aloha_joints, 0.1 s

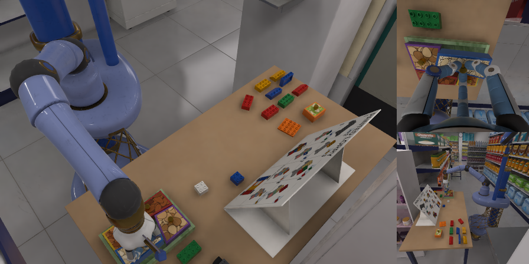R joints 26 58 43 63 143 -72 -62, 653 -55 98, 0 0 -100, -25 -97 0, 10, tips 0 -11 147, 11 6 146, -13 8 146. Torso joints 462. Base. Camera 946 -70 873, -53 33 -78, 52 85 0
[0.452, 1.004, 0.747, 1.097, 2.500, -1.258, -1.080, 0.07, 0.000, -0.011, 0.147, 0.011, 0.006, 0.146, -0.013, 0.008, 0.146, 0.462, 0.000, 0.000, 0.000]

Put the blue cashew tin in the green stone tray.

[0.456, 1.009, 0.753, 1.094, 2.499, -1.253, -1.098, 0.00, 0.000, 0.000, 0.141, -0.003, -0.001, 0.138, 0.000, -0.001, 0.138, 0.462, 0.000, 0.000, 0.000]
